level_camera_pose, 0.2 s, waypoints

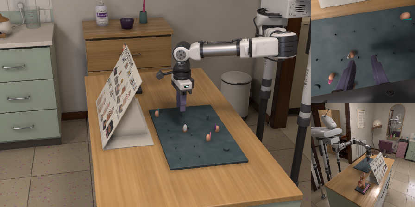R 96 719 1479, 0 100 0, -27 0 96, 31. Base. Camera 825, 0 43 90, 100 0 0
R524680620500600500473500596031 B500500500

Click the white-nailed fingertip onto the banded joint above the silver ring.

R528685613500600500462500592031
